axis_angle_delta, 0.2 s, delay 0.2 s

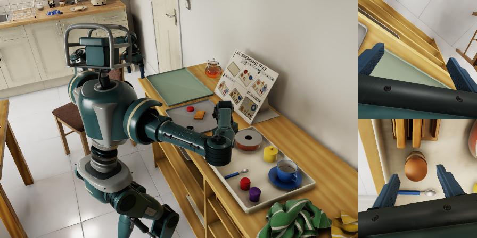R 336 -380 82, 0 -4 -100, 99 -15 1, 65. L 420 332 215, 0 0 -100, -1 100 0, 110. Base. Camera -560 -1049 976, 57 61 -55, 70 -71 -6

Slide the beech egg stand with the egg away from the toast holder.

right position: 0.0 -0.1 -2.9; rotation: 0.98 -0.19 -0.01 2.8
left position: 0.0 0.0 0.0
base: 0.0 0.0 0.0
